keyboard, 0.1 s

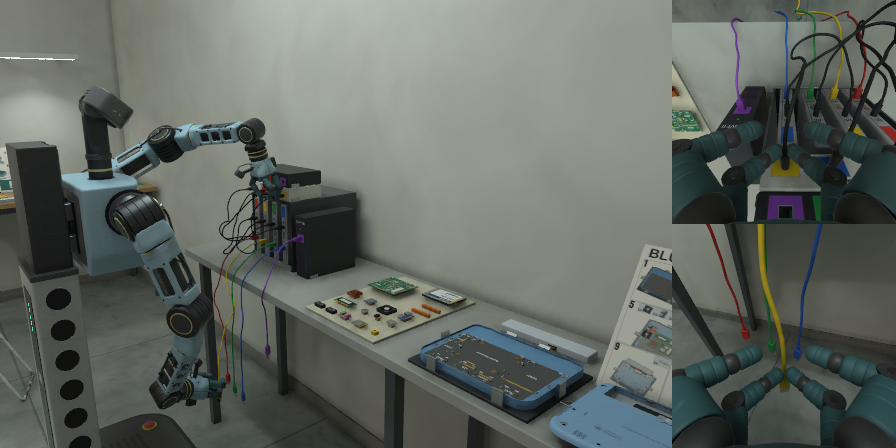R -383 888 1498, 50 34 80, 85 0 -53, 36, tips 19 -26 111, 19 26 111, -19 9 129, -19 -8 128. L -209 315 1621, 21 97 16, -61 0 79, 37, tips 19 27 111, 19 -26 111, -19 -8 128, -19 10 129. Base. Camera 1324, 0 24 97, 100 1 0

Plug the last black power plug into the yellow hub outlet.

L> a1
